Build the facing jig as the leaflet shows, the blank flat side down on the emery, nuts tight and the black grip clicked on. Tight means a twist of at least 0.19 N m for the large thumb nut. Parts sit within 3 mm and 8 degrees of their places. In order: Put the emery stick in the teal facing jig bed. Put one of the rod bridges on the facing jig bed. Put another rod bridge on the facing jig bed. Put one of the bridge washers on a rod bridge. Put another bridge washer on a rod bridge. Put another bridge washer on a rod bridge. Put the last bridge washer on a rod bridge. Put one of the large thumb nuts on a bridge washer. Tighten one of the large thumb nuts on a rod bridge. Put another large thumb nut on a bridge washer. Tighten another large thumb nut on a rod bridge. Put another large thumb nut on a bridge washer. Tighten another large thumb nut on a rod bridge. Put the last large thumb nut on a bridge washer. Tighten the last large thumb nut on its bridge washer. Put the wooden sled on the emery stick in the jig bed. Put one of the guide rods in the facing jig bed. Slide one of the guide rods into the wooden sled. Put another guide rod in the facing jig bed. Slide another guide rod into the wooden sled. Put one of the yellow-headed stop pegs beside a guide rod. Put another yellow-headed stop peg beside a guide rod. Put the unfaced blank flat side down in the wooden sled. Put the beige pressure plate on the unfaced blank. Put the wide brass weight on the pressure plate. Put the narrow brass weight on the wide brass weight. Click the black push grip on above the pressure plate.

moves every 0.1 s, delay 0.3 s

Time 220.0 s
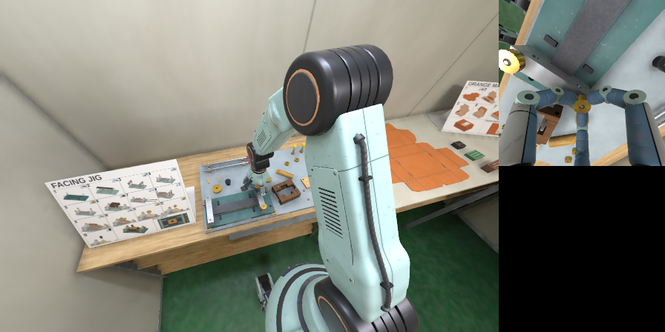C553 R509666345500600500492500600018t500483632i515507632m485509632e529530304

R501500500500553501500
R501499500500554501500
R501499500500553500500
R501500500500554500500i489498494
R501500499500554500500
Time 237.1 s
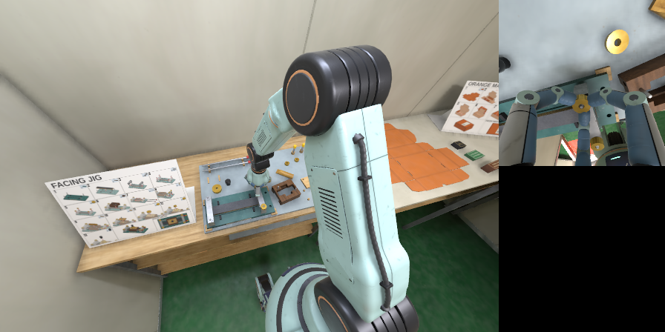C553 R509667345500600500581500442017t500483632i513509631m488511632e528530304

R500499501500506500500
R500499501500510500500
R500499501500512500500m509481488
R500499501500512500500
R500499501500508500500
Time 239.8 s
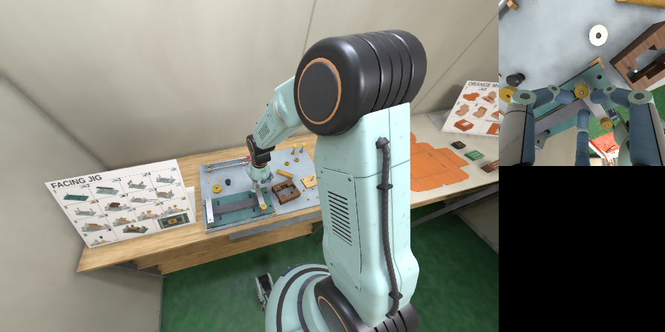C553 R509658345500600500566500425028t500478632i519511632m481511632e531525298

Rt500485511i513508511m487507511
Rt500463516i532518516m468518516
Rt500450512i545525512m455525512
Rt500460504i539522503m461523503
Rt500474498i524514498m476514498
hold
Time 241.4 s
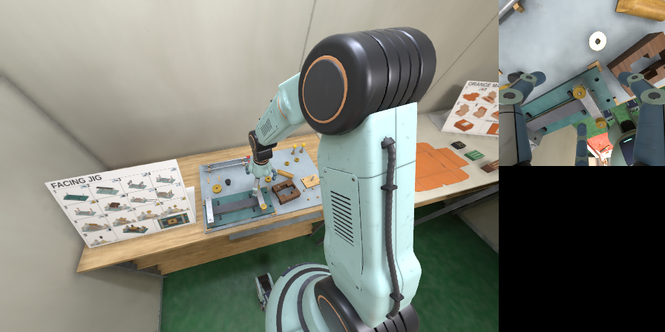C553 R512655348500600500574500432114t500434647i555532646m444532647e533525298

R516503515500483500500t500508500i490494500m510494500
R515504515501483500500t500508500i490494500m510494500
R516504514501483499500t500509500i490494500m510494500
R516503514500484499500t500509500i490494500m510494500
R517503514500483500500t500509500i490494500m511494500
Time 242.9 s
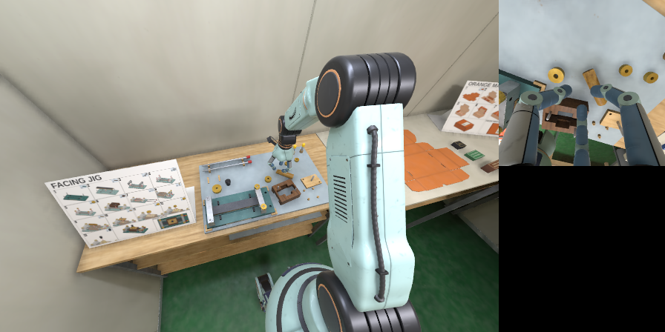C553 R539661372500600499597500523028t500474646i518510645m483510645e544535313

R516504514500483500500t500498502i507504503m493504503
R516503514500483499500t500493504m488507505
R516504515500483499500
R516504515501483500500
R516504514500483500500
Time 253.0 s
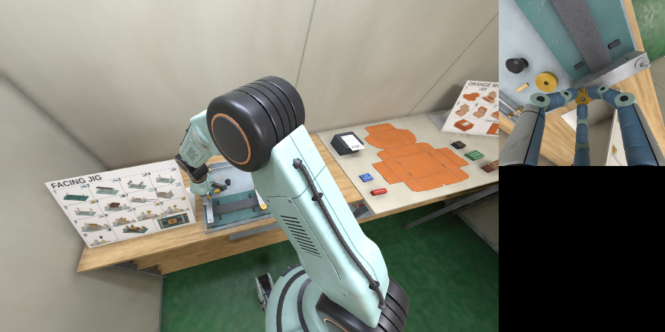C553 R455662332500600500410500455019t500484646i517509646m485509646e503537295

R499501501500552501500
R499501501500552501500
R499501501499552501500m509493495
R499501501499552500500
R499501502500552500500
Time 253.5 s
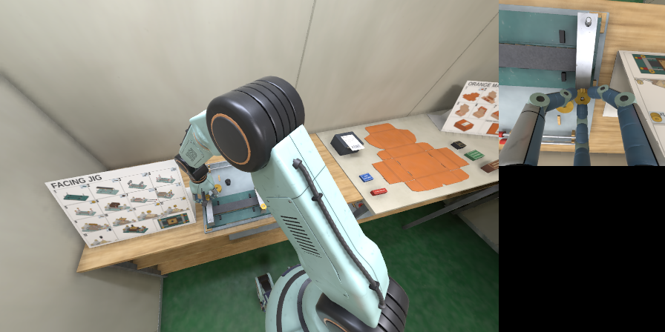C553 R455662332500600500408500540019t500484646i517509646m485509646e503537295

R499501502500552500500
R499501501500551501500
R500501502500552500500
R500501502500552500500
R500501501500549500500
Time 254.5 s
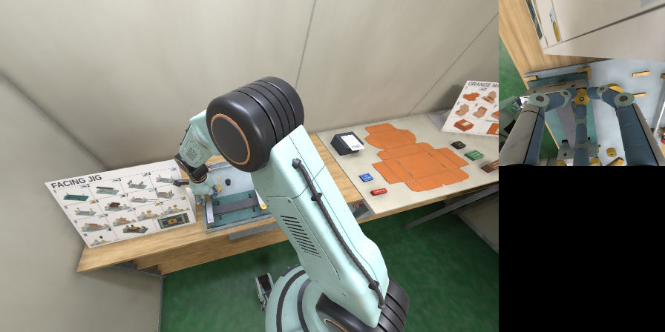C553 R455662332500600499544500590019t500483647i516508645m484508646e503537295

R500501501501496500500t500499500i500499500m501500500
R500501501500491500500t500498500i502501500m498501500
R500501501500484500500t500496500i503502500m497502500
R500501501500469500500i503502500
R500500500500454500500i501501500
R500500500500447500500m500501500
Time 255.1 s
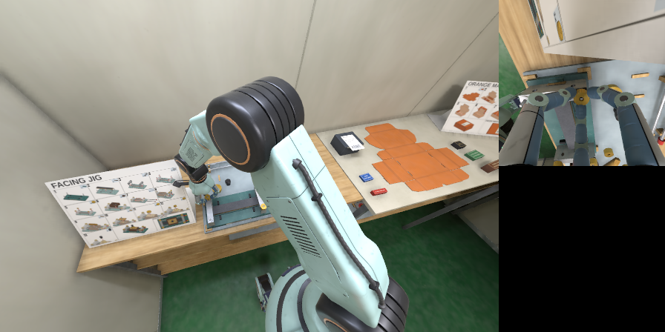C553 R455662332500600500535500594023t500480647i517509646m483508646e503537295

R500500500500445500500t500499500
R500500500500446500500i500501501
R500500500501446500500i501501501m499501501
R500500500501446500500
R500500500500445499500
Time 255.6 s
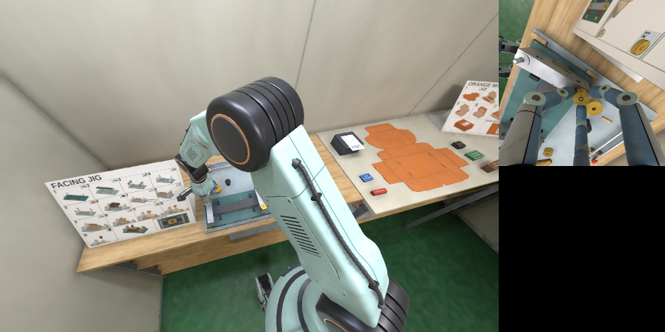C553 R455662332500600500449500586027t500478647i519510646m481510646e503537295

R500500500500446499500
R500500500500446500500
R500499500500446500500
R500499500500446500500
R500500500501446500500
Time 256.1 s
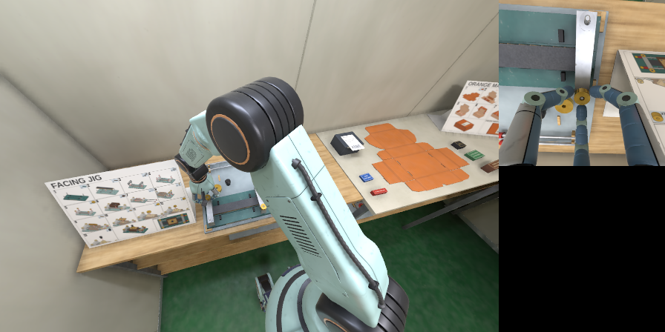C553 R455662332500600500400500491029t500477647i519511646m480511647e503537295

R500500500501446500500
R500500500500446500500
R500500500500447500500
R500500500501445500500
R500500500501446500500
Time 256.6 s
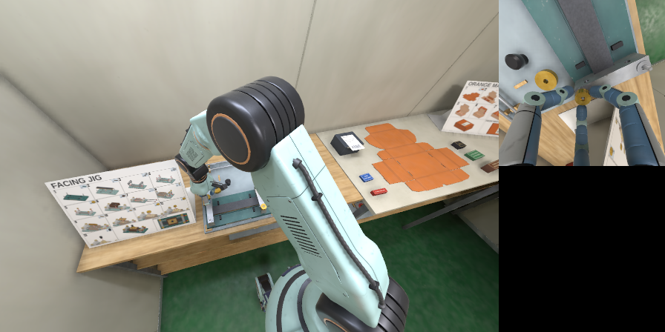C553 R455662332500600500447500415029t500477647i519511646m480511647e503537295

R500500500500446499500
R500500500500450499500
R500500500500468500500
hold
hold
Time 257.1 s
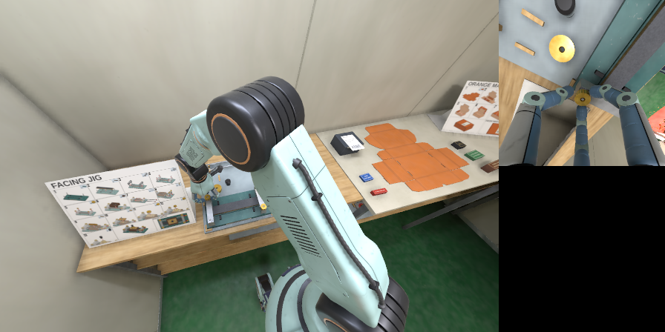C553 R455662332500600500544500410029t500477647i519511646m480511647e503537295

hold
R500500499500501500500t500505500i496498500m505498500
R500500499500502500500
R500500499500503500500t500506500i496498500m505497500
R500500500500507500500t500506500i496498500m505497500
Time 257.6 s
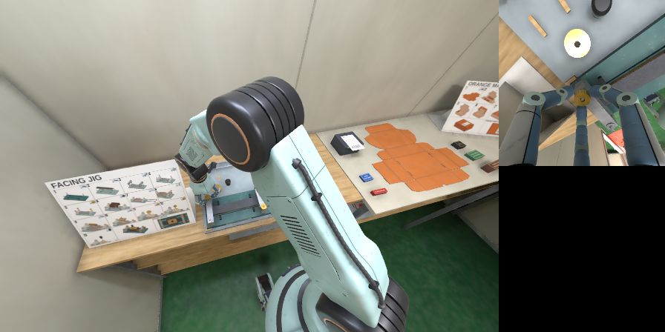C553 R455662332500600500559500419028t500478647i519511647m481511647e503537295

R500500500500524500500t500503499i497499499m504498498
R501500500500541500500t500507496i491495495m510494494
R501500500500549500500t500512493i485492491m515490490
R500500500500550500500t500514493i483491491m517489490
R500500500500550500500i484492491
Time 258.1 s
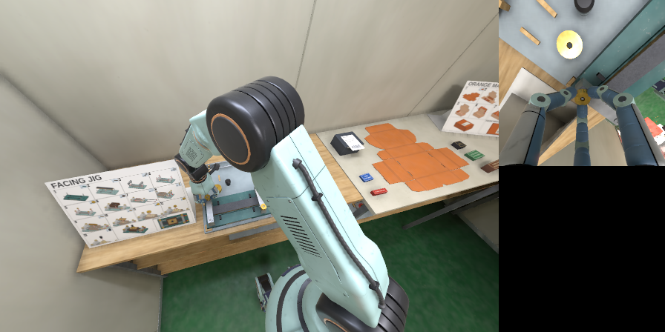C553 R455662332500600500518500402020t500482647i516508646m485509647e503537295

R500499500500551500500
R500499500500551500500t500512494
R500500500500551501500i484493492
R500499500499551501500
R500499500499550500500
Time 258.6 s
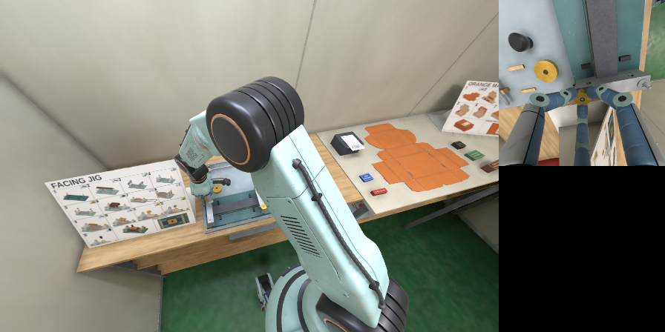C553 R455662332500600500431501428018t500483646i516507646m486509646e503537295

R500500500500551500500i483494491m515489491
R499499500500551500500
R499499500500550500500
R500500500500550500500
R500499500500550501500
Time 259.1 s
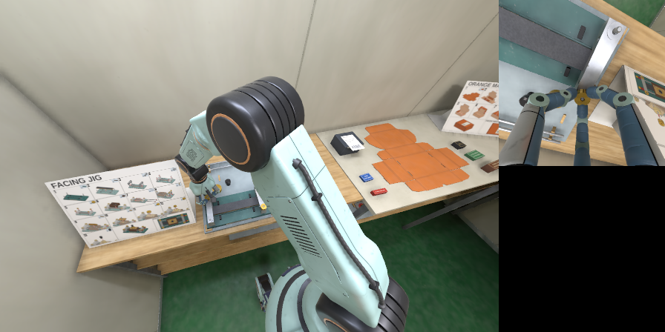C553 R455662332500600500400500506018t500483646i516507646m486509646e503537295

R500499501500551501500
R500500501500551500500
R500500501500551500500i483495491m515489491
R500499501500550501500
R500499501500550501500
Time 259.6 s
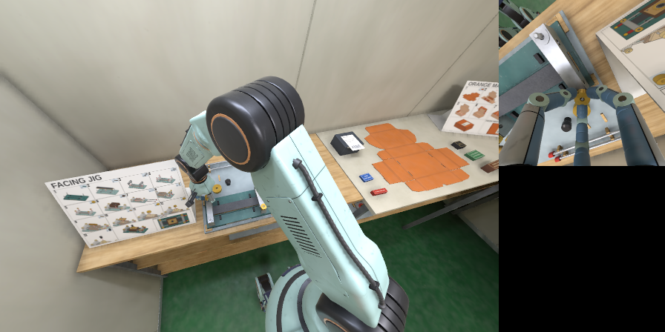C553 R455662332500600500455500589018t500483646i516507646m485509646e503537295

R500499501500551500500
R500499501500547500500
R500500501500530500500
hold
hold
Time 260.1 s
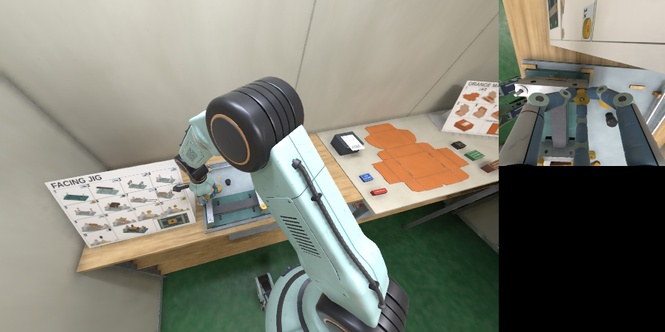C553 R455662332500600500536500593018t500483646i515508646m485508647e503537295

hold
R501499500500498500500t500507497i492497496m508495496
R501499500500496500500t500499500i500499500m501500500
R501499501500491500500t500498500i502501500m498501500
R500500501500483500500t500496500i503502500m496502500
R500500500500468500500
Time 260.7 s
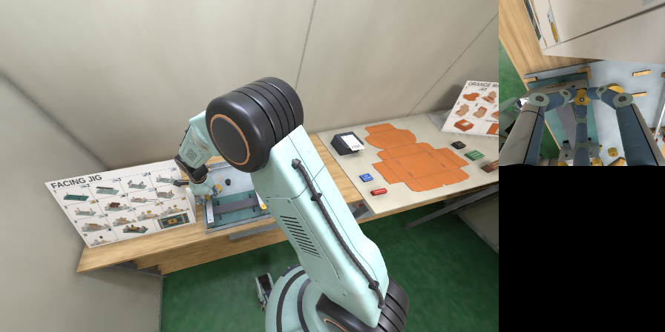C553 R455662331500600500543500590019t500482646i515508646m485508647e503537295

R500500500500454500500
R500500500500447500500t500499500m498501500
R500500500500446500500t500499500i501501501m499501500
R500500500500446500500
R500500500500446500500m500501500
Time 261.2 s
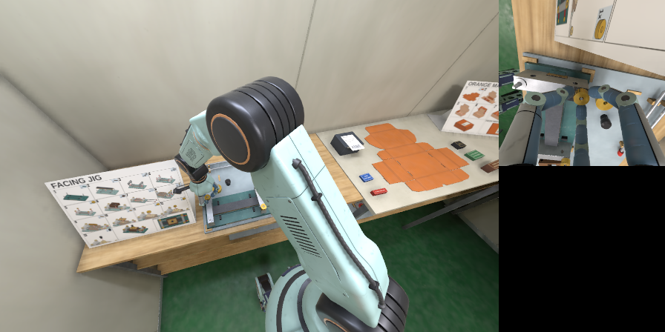C553 R455662332500600500488500599027t500478647i518510646m481510647e503537295

R500500500501446500500i501501500
R500500500501446500500
R500500500500446500500
R500500500500445499500
R500500500500446499500
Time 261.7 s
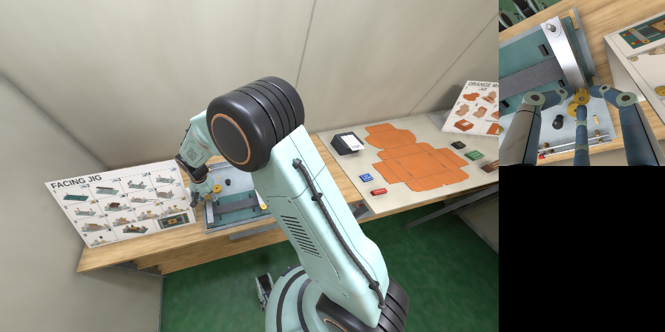C553 R455662332500600500405500532030t500477647i520511647m480511647e503537295

R500500500500446500500
R500500500500446500500
R500500500501445500500
R500500500501445500500
R500500500500447500500
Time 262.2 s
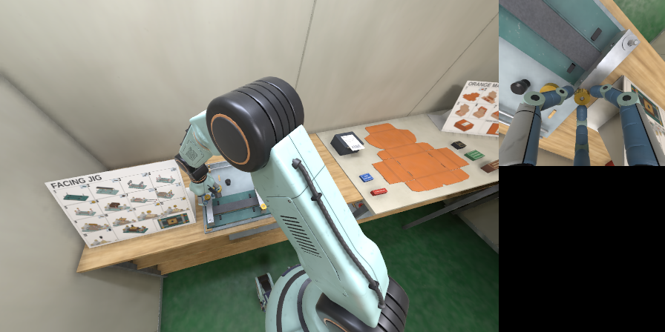C553 R455662332500600499417500444030t500477647i520512647m480511647e503537295

R500500500500447500500
R500500500500446500500
R500499500501445500500
R500500500501449500500
R500500499500468500500
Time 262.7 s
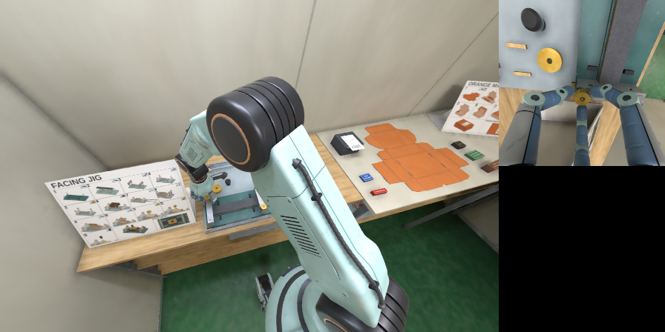C553 R455662332500600500505500400030t500477647i520512647m480511647e503537295

hold
hold
R500500500500500500500
hold
Rt500505500i496498500m505497500
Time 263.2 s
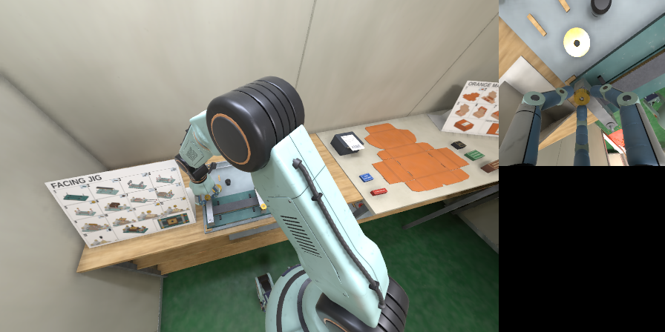C553 R455662331500600500560500420030t500477647i520512647m480511647e503537295

R500500500500501500500
R500500500500503500500t500505500i496498500m505497500
R500500500500504500500t500505500i495497500
R500500501500507500500t500501500m501500499
R501500501500523500500t500503499i497498499m505497498
R501500500500540500500t500507496i491495495m511493494
R500500500500549500500t500511494i488494492m515490492
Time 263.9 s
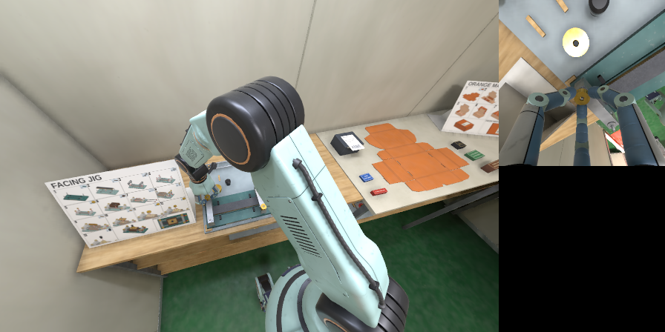C553 R455662332500600500554500416021t500482647i516509648m484510648e503537295

R500500500500550500500t500512494i486493492m516489491
R500500500500550500500t500513494i485493492m516489491
R500500500500551500500i484492491m517489490
R500499500499551500500
R500499500499550500500
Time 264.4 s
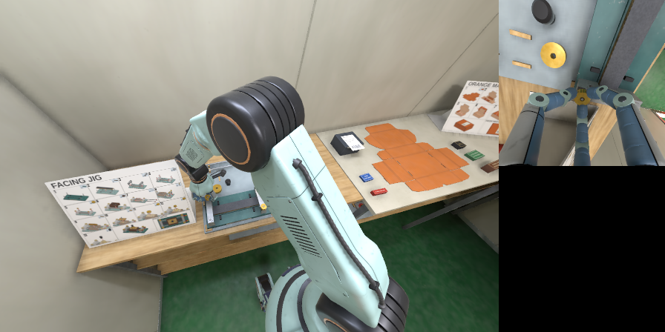C553 R455662332500600500481500402019t500483646i515508646m485509647e503537295

R500500500500550500500
R500499500500550500500
R500499500500550500500
R500500500500551500500
R500499500500550501500
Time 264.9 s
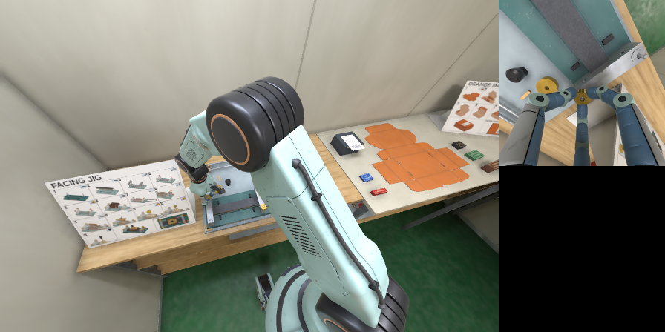C553 R455662332500600500409500459018t500483646i515508646m485509647e503537295

R500499500500550501500t500513494i483493491m515489491
R500500500500551500500
R500500500499550500500
R500499500499550501500
R500499500500551500500
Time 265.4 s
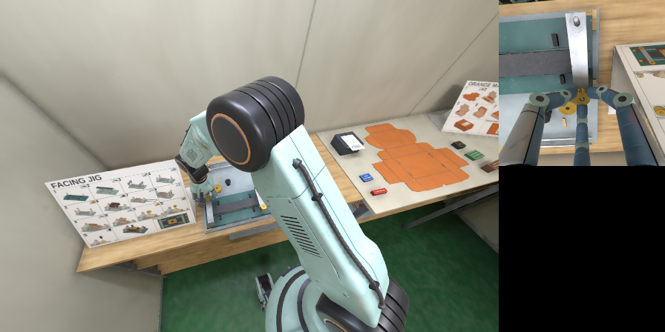C553 R455662332500600500414500551018t500483646i515508646m485509647e503537295

R500500500500550500500
R500500501500551500500
R500499501500551500500
R500499500500547500500
R500500500500530501500
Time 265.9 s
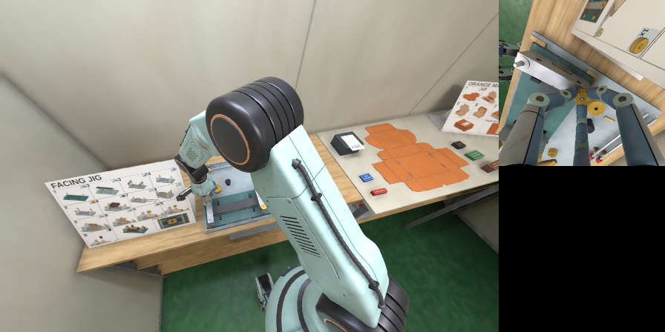C553 R455662332500600500491500600018t500483646i515508646m485508647e503537295

hold
R500499501500501500500t500511495i486494493m514491493
Rt500509496i488496494m511492494
Rt500510495i488495494m512492493
Rt500508497i490496496m510494495
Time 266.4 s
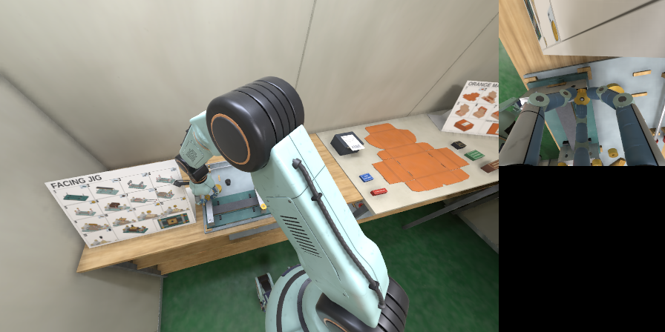C553 R455662332500600500544500590019t500483646i515508646m485508647e503537295

R500500500500499500500t500503499i497498499m504498499
R500500500500496500500t500499500i501500500m499501500
R500500500500491500500t500497500i503502500m497502500
R500500500500484500500t500496500i504502500m496502500
R500500500500468500500
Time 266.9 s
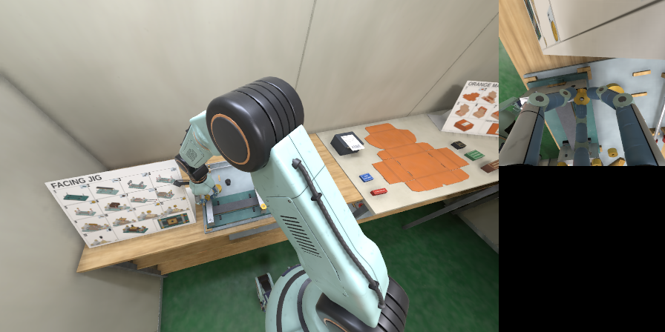C553 R455662332500600500543500590020t500482647i515509647m484508647e503537295

R500500500501453500500i502501500m498502500
R500500500501447500500
R500500500500446500500
R500500500500446500500
R500500500500446499500
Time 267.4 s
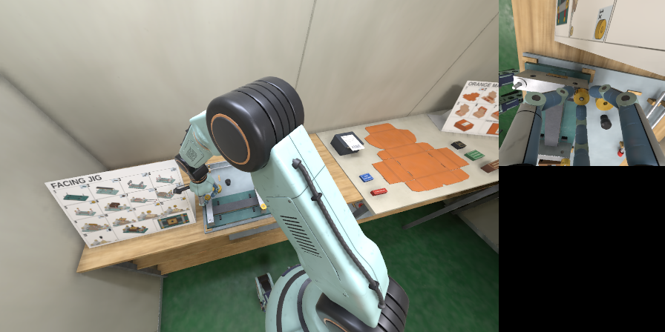C553 R455662332500600500487500599029t500478647i519511647m480511647e503537295

R500500500500446499500t500499500
R500500500500446500500
R500500500500446500500
R500500500500447500500
R500500500501445500500
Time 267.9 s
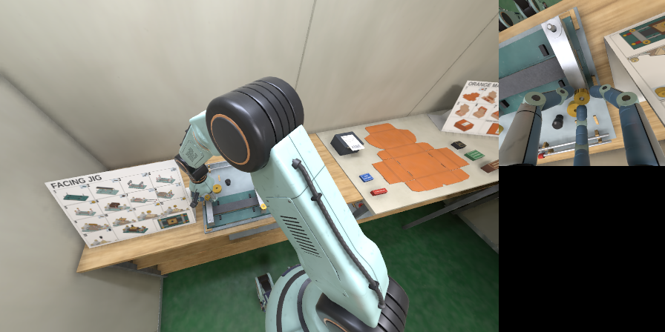C553 R455662332500600500409500541030t500477647i519511647m480511647e503537295

R500500500501445500500
R500500500500446500500
R500500500500446500500
R500500500500446500500
R500500500501446500500
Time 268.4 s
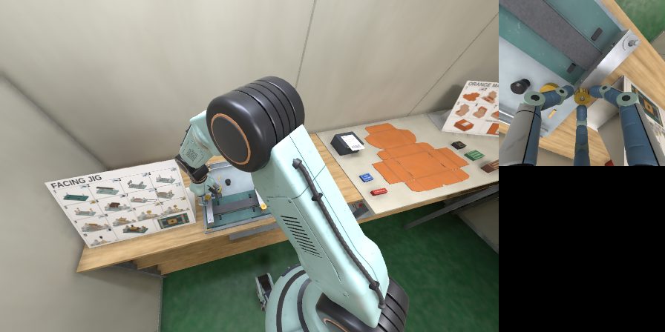C553 R455662332500600500424500435030t500477647i519511647m480511647e503537295

R500500500501446500500
R500500500501445499500
R500500500500445499500
R500500500500450500500
R500500500500469500500
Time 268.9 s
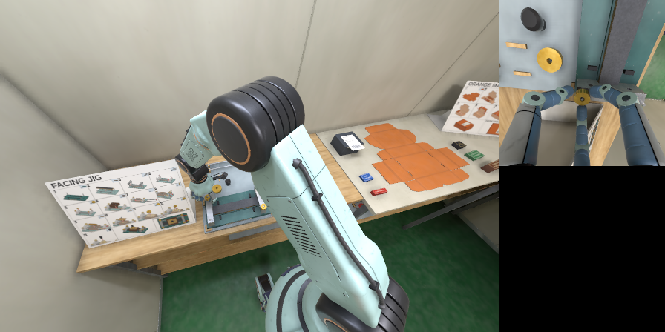C553 R455662332500600500516500401030t500477647i519511647m480511647e503537295

R500500500500489500500
R500500500
hold
Rt500506499i496498500m506497499
R500500500500501500500
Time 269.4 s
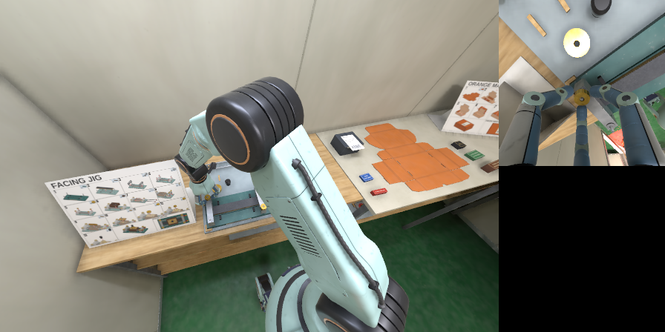C553 R455662332500600500560500420030t500477647i519511647m480511647e503537295

R500500500500502500500t500506500i496498500
R500500500500503500500t500504500i495498500m501500500
R500500500500507500500t500502499i496498498m504498498
R500500499500524500500t500506496i490494494m510494494
R500500499500541500500t500508495i488493493m512492493
R500500500500549500500t500509496i488494494m512492494
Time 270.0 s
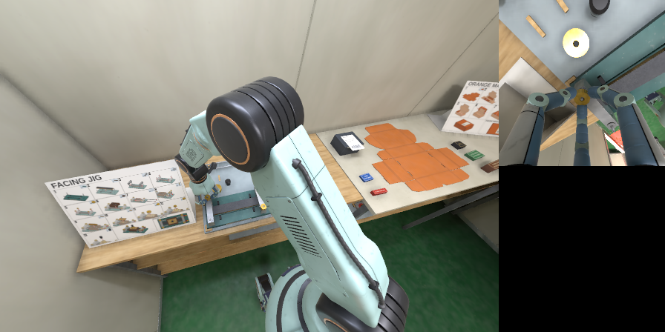C553 R455662332500600500556500417021t500482647i516509647m483510647e503537295

R500499500500550500500t500510495i486494493m512491493
R500499500500551500500t500511495i485493492m513490493
R500500500500550500500t500512495i484493492m514490492
R500499500500551501500
R500499500500550501500
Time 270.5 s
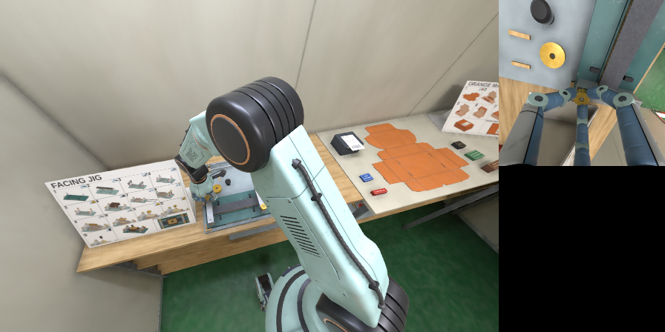C553 R455662331500600500481500402019t500483646i515508646m485509646e503537295

R500500500499550500500
R500500500499550500500
R500499500500550500500
R500499500500550500500
R500500500500551500500
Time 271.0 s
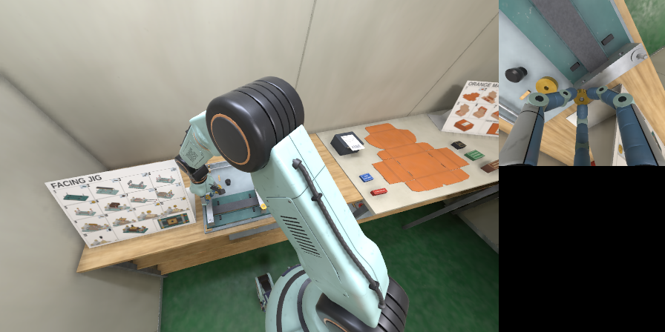C553 R455663331500600500409500459019t500483646i515509646m485509646e503537295

R500500500500550500500i485492492m514489492
R500499500500550501500
R501499500500550501500
R501500500499551500500
R500500500499551500500
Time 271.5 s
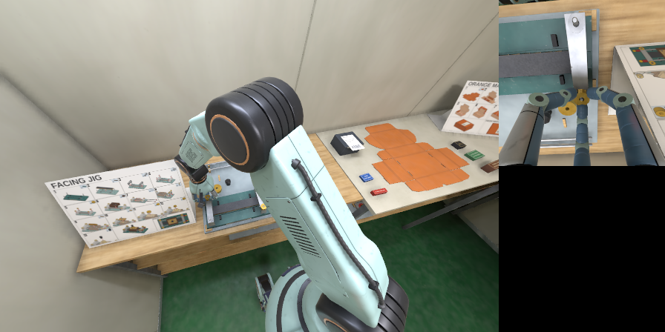C553 R455663331500600500418500558019t500483646i515509646m485509646e503537295

R500499500500551500500
R501499500500551500500
R501500500500550500500
R500500500500546500500
R500499500500529500500t500512494m513488492
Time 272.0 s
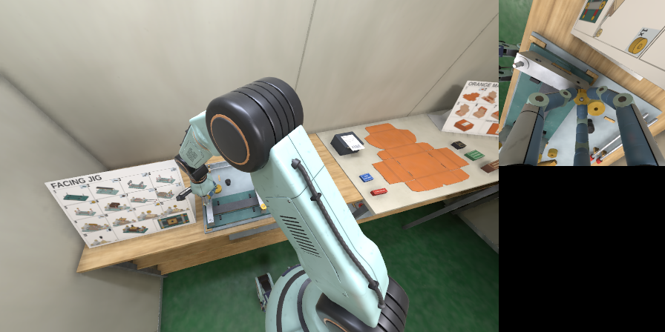C553 R455663331500600500502500600019t500483646i515509646m485509646e503537295

hold
hold
hold
hold
hold
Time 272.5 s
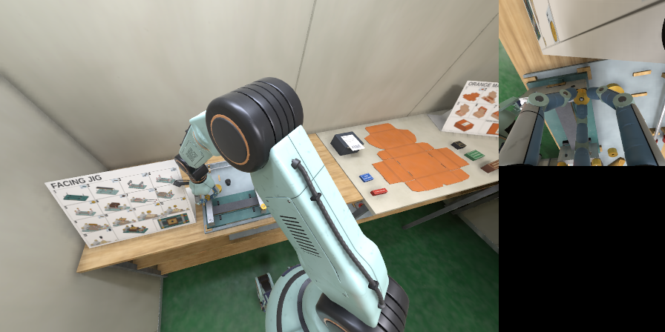C553 R455663332500600500544500590019t500483646i515509646m485509646e503537295

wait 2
R501499500500499500500t500506497i493495496m507494496
R501499500500497500500t500499500i499500500m501500500
R501499499500491500500t500498500i502501500m498501500
R500499499500484500500t500497500i503502500m496502500
R500499500500470500500
R500500500500456500500t500498500
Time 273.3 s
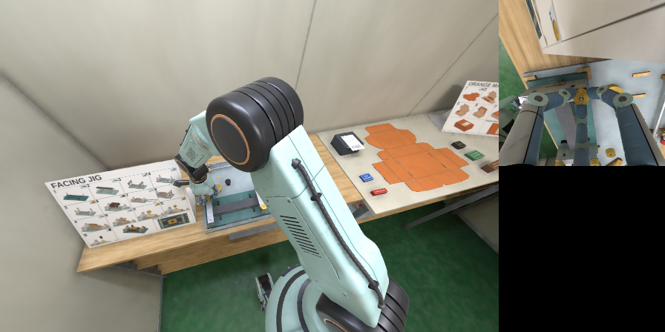C553 R455662332500600500538500593022t500481646i517509647m484509647e503537295

R500500500500450500500i501501500m499501500
R500500500500449500500t500499500i501501500
R500500500500449500500t500499500i501501500
R500500500500450500500m499501500
R500500500500448500500i501500500
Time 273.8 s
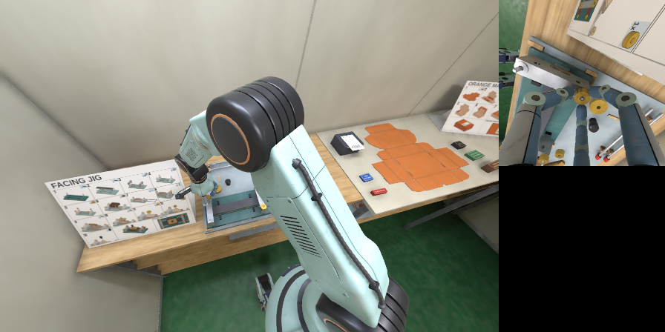C553 R455662331500600500461500592028t500478646i519511646m481511646e503537295

R500500500500448500500
R500500500501449500500
R500500500501450500500
R500500500500449500500
R500500500500449500500
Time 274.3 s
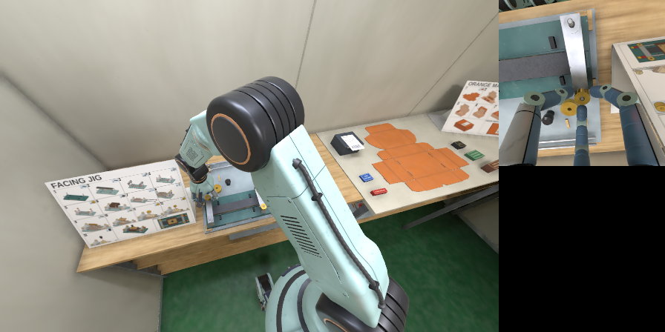C553 R455662331500600500402500521030t500478646i520511646m480512646e503537295

R500500500500450500500
R500500500500450500500
R500500500501449500500
R500500500501449500500
R500500500501448499500
